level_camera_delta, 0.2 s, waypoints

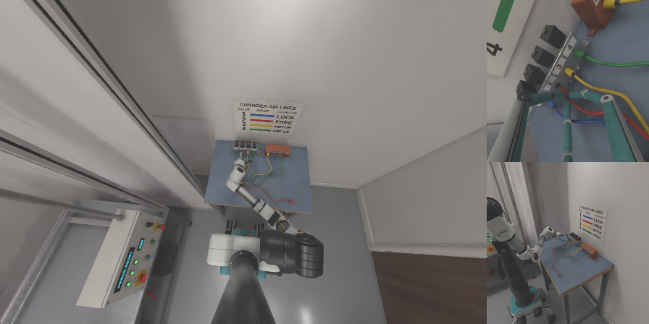R -15 1105 599, 8 63 77, -6 77 -63, 9, tips 0 -14 200, 8 4 199, -9 4 199. Base. Camera 1150, 0 89 45, 100 0 0

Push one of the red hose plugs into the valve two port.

R501500506501500500491t500500499i490499496m510498497 B500500500
